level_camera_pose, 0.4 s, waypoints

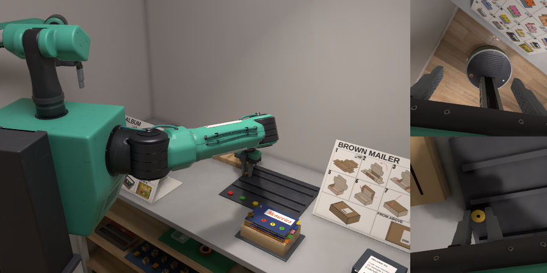R 185 874 1396, 0 100 1, 79 1 -61, 21. L -515 423 1300, 0 100 0, 98 0 -22, 110. Base. Camera 893, 0 44 90, 100 0 0
R546718599500600501579501439021 L371606575500600500598500478110 B500500500

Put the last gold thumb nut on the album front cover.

R546714597500600501582501442011
